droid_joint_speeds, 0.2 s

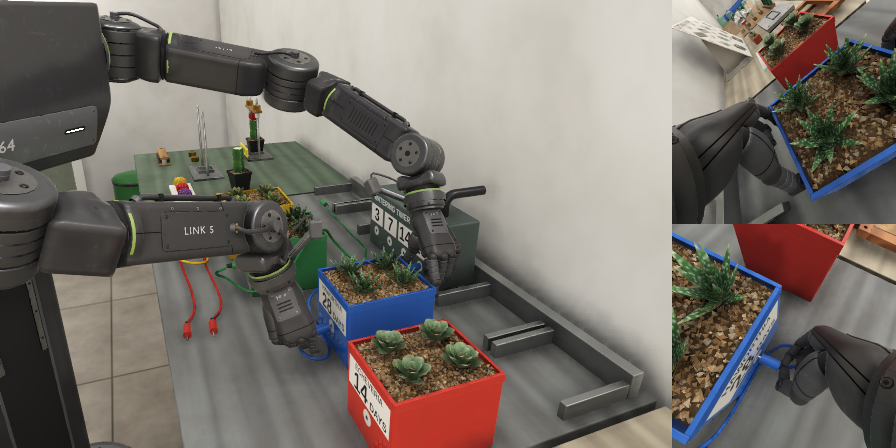R joints 71 12 -100 83 57 -63 136, 513 72 853, -10 61 -79, 61 -58 -53, 0, tips 12 34 90, 15 47 92, 5 38 53, -9 36 47, -18 35 43. L joints 80 33 -102 55 115 -45 -32, 646 201 902, -13 1 -99, -71 70 10, 46, tips 17 2 101, 17 -76 103, 5 -37 63, -8 -34 56, -18 -33 51. Torso joints 773. Base. Camera 802 -510 1300, -36 85 -38, 92 39 1

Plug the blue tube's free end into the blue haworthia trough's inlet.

[0.00, 0.00, 0.00, -0.01, 0.00, 0.00, -0.01, 1.00, 0.000, 0.000, 0.000, 0.000, 0.000, 0.000, 0.000, 0.000, 0.000, 0.000, 0.000, 0.000, 0.000, 0.000, 0.000, 0.00, 0.00, 0.00, 0.00, 0.00, -0.01, 0.00, 0.47, -0.013, -0.004, -0.003, -0.008, -0.006, -0.002, 0.000, 0.000, 0.000, 0.000, 0.000, 0.000, 0.000, 0.000, 0.000, 0.000, 0.000, 0.000, 0.00]
